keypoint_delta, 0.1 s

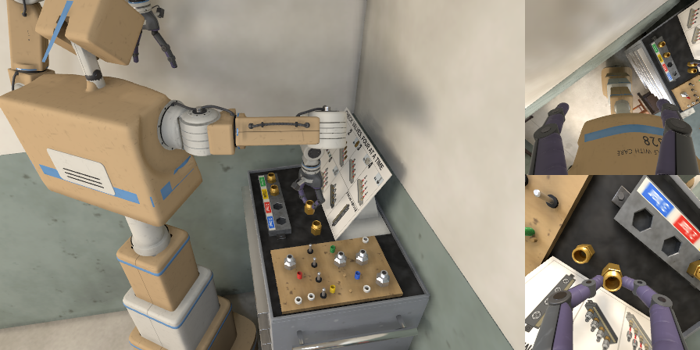R 114 859 903, 0 100 0, -67 0 74, 23, tips 0 -20 145, 0 19 146. L -364 406 1099, 0 100 0, 91 0 -42, 126, tips 0 75 146, 0 -74 147. Base. Camera 941, -4 63 78, 100 6 0

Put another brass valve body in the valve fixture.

R465492516486499509513499493t500514495i500480492 L499500500501499500501500500 B500500500
